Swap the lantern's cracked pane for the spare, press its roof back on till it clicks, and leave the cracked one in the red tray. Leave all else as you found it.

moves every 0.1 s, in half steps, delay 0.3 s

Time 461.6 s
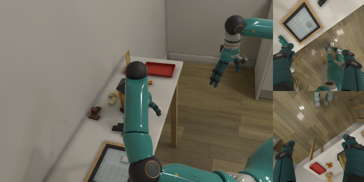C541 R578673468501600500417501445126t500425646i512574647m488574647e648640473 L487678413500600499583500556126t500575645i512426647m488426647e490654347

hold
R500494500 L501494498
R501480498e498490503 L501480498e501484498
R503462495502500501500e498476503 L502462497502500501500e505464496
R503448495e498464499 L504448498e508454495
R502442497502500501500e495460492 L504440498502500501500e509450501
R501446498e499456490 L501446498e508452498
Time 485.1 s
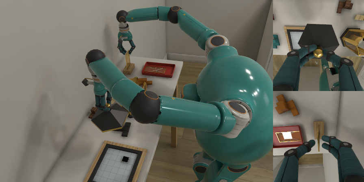C541 R464714594500600500405500531014t500484645i512515646m488515646e537652584 L449682442500600500533500595014t500518645i512488646m488485646e493628382

Rt500505500i500495500
Rt500504500i500495500m500495500
Rt500504500i500495500m500495500
Rt500499500i500500499m500495500
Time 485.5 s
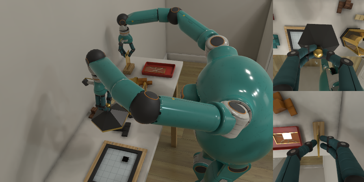C541 R463716594500600500405500531004t500489645i512510647m488510647e537653584 L449682442500600500533500595014t500518645i512488646m488485646e493628382

Rt500507497i500495498m500495498
Rt500516492i500489495m500490495
Rt500522488i500485493m500486492
Ri500485493
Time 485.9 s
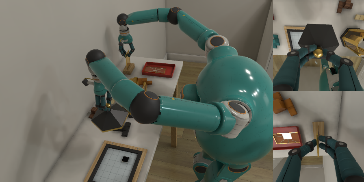C541 R463716594500600500405500531001t500489646i512508646m488507647e537653584 L449682442500600500533500595014t500518645i512488646m488485646e493628382

R502496500i500484493m500485492
R502482500
R500464500
R502442498500502500500
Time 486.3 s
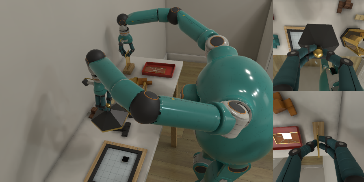C541 R463716594500600500405500531000t500492645i512507646m488507646e537653584 L449682442500600500533500595014t500518645i512488646m488485646e493628382

R503428493500506500500
R508432478500518500500
R511446461500528500500
R514462453500534500500
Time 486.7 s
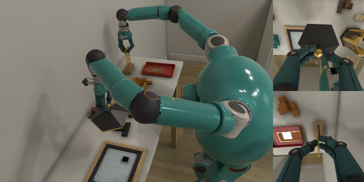C541 R464704593500600500405499532000t500492645i512507646m488507646e538649583 L449682442500600500533500595014t500518645i512488646m488485646e493628382

R514472453500538498500
R512476455500538498500
R512478455500536500500
R514478455500538500500
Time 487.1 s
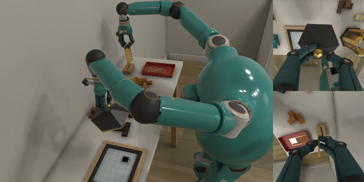C541 R466696585499600501414499551000t500492645i512507646m488507646e540646584 L449682442500600500533500595014t500518645i512488646m488485646e493628382

R514478455500538500500
R512478455500536500500
R510478455500536500500e501482494
R511478457500538500500e501478492
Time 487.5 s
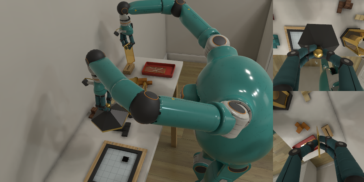C541 R468691576500600502432499573000t500492645i512507646m488507646e542643584 L449682442500600500533500595014t500518645i512488646m488485646e493628382

R513478457500538498500
R515478457500538498500
R513478457500536500500
R511478457500536500500
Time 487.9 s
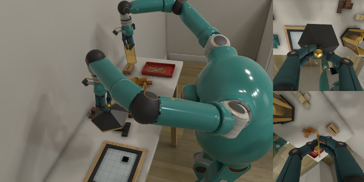C541 R471686565500600502457498590000t500492645i512507646m488507646e542638582 L449682442500600500533500595014t500518645i512488646m488485646e493628382

R513478457500538500500
R513478457500538500500
R513478457500538500500
R512478455500538500500
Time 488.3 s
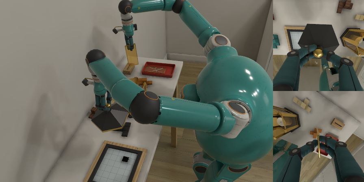C541 R473681556501600503484497599000t500492645i512507646m488507646e541635580 L449682442500600500533500595014t500518645i512488646m488485646e493628382

R512478453500536500500
R514476453500536500500
R516478452500538500500
R515480449500538500500
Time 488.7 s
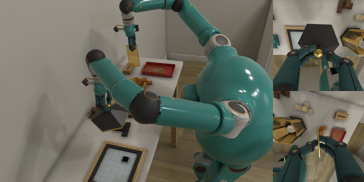C541 R476677547501600503508497600000t500492645i512507646m488507646e541633579 L449682442500600500533500595014t500518645i512488646m488485646e493628382

R515482447500536500500e493478481
R514484445500536500500e492474477
R516488442500538500500
R518490440500538500500
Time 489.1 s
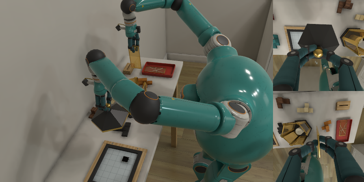C541 R479672535502600503538496592000t500492645i512507646m488507646e538628574 L449682442500600500533500595014t500518645i512488646m488485646e493628382

R518494440500538500500
R516500442500536500500
R513506447500532500500
R510520466500520498500
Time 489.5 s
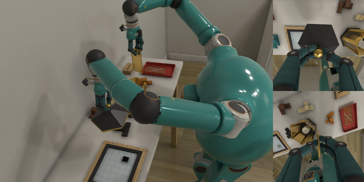C541 R482670522502600503563496578000t500492645i512507646m488507646e536624569 L449682442500600500533500595014t500518645i512488646m488485646e493628382

R504530487
R500524500500502500500
hold
hold
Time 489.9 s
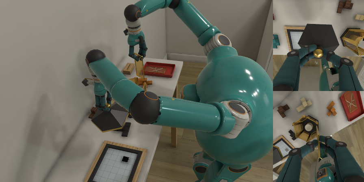C541 R484674515503600503574495567000t500492645i512507646m488507646e533623567 L449682442500600500533500595014t500518645i512488646m488485646e493628382

hold
hold
R498504502502500500500t500519490i500484491
R496508503504500497500
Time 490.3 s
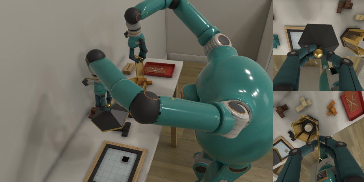C541 R484675515503600503574496567000t500492645i512507646m488507646e533624567 L449682442500600500533500595014t500518645i512488646m488485646e493628382

R496510503504500497500
R498510500
R500510500
R500510500
R500510500
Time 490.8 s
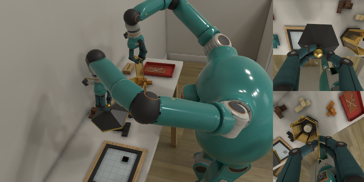C541 R484677515504600505574493567000t500492645i512507646m488507646e532624566 L449682442500600500533500595014t500518645i512488646m488485646e493628382

R500510500
R500510500
hold
hold
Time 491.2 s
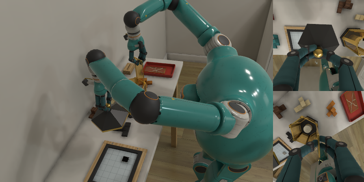C541 R484679515504600505574493567000t500492645i512507646m488507646e532625567 L449682442500600500533500595014t500518645i512488646m488485646e493628382

hold
R500520500e500500500
R500544500
R500566502
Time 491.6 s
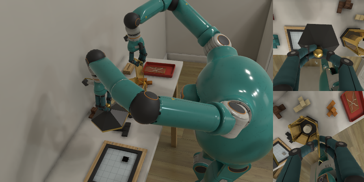C541 R484680515504600505574493567000t500492645i512507646m488507646e532625567 L449682442500600500533500595014t500518645i512488646m488485646e493628382

R500580502
R500586500
R498584500
R498570500
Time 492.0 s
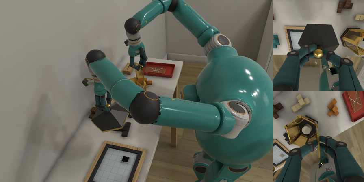C541 R484689515504600505574493567000t500492645i512507646m488507646e531628568 L449682442500600500533500595014t500518645i512488646m488485646e493628382

R500554502e489514498
R500538500
R500528500t500514493i500488495m500488494
R500516500t500505498i500496498m500496498
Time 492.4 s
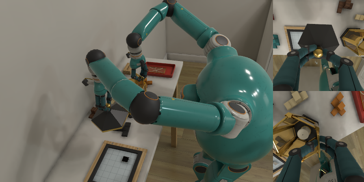C541 R484707515505600505574493567000t500492645i512507646m488507646e527635569 L449682442500600500533500595014t500518645i512488646m488485646e493628382

R500504500500502500500t500499500i500501500m500501500
Rt500498500i500502500m500502500
Rt500497500i500503500m500503500
Rt500496500i500504500m500504500
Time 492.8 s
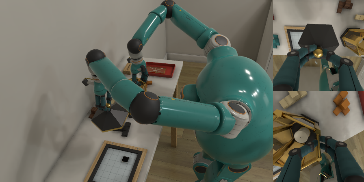C541 R484712515504600505574493567000t500491645i512508646m488508646e526636569 L449682442500600500533500595014t500518645i512488646m488485646e493628382

Rt500492500i500508500m500508500
hold
R500500500
hold
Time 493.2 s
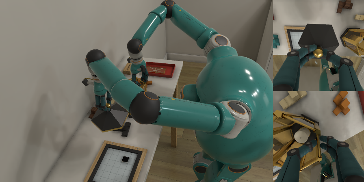C541 R484712515504600505574493566010t500485645i512513646m488513647e526636569 L449682442500600500533500595014t500518645i512488646m488485646e493628382

hold
hold
Lt500473486i500522489m500529484
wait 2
R500478500t500499500i500502500m500501500 L508498523
R500454502 L517498550
R504432509i500501500m500501500 L528498576
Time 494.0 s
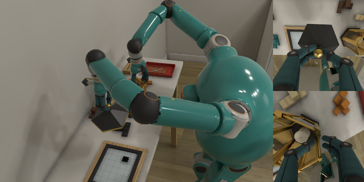C541 R484712515504600505574493566019t500481645i512517646m488518647e526636569 L449682442500600500533500595014t500518644i512488646m488485646e493628382

R510426521 L533500592e496490566
R519440547 L536500601e498490578
R529460572 L537498603e501492583
R536478587 L537500605
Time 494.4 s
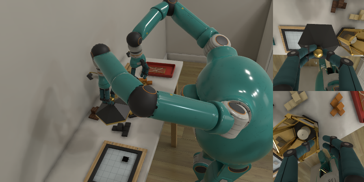C541 R485700517504600505575493566021t500480645i512519646m488519647e530632570 L454682457500600500533500595014t500518644i512488646m488485646e492627392

R539482591 L537500605
R539482591 L537498603
R537482591 L536498601
R534484587 L534500598
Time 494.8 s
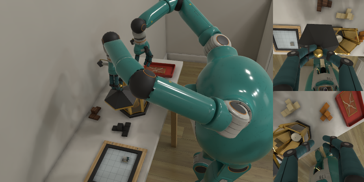C541 R492693534504600505575494566022t500480645i512519646m488519647e545632581 L462682479500600500533500595014t500518644i512488646m488485646e492626411

R533486580 L532502590
R525488561 L521514559
R518492542 L509526525
R507496519 L498520502
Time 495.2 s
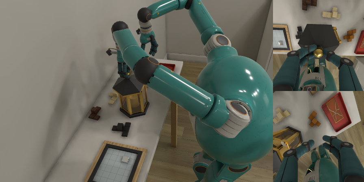C541 R500689553504600505575494566022t500480645i512519646m488519647e561636588 L470682500500600500533500595014t500518644i512488646m488485646e497629431

hold
hold
hold
hold
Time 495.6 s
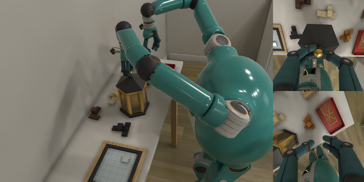C541 R502688558504600505574493566022t500480645i512519646m488519647e565637590 L471686503499600500532500595014t500518644i512488646m488485646e497631434

hold
L500502500
L500506500498498498500
L500510500
L500510502498498500500
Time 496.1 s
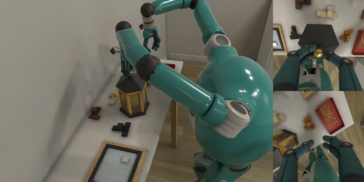C541 R502688558504600505575493566022t500480645i512519646m488519647e565637590 L471686504499600500533500595014t500518644i512488646m488485646e497631434

L500510500
L500510500
L500510498
L500510500
